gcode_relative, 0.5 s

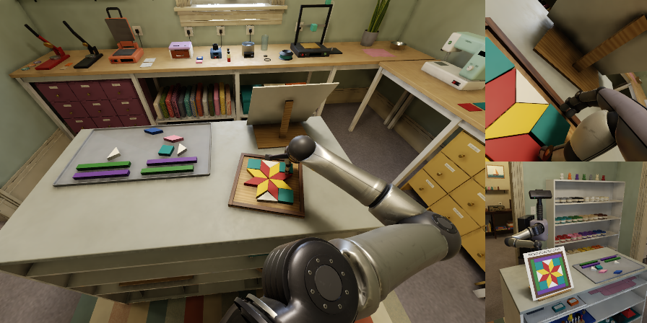R 271 -522 40, 0 0 -100, 48 -88 0, 53, tips 13 6 104, 20 72 106, 6 72 105, -8 34 55. Base. Head -50 47. Camera 100 -64 556, 44 -52 -73, -77 -64 0

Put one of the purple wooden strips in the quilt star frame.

G91 G1 X38.3 Y26.2 Z29.3 A0.1 B-0.1 C1.8 S55.8
M100 (thumb) -0.1 2.7 0.0
M100 (index) 0.0 -1.0 0.0
M100 (middle) 0.0 -2.1 0.0
